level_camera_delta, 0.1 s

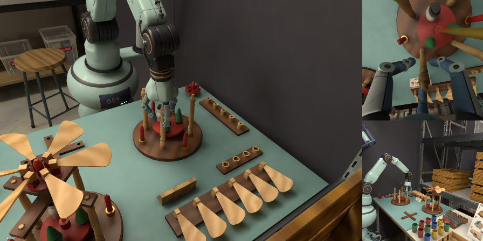R -39 487 623, 1 100 4, 98 0 -17, 34, tips 0 -26 147, 22 13 146, -21 12 147. Base. Camera 1432, 2 62 78, 100 -4 0

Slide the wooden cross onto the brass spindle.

R500460500500500500534t500483500i515509500m485508500 B500500500
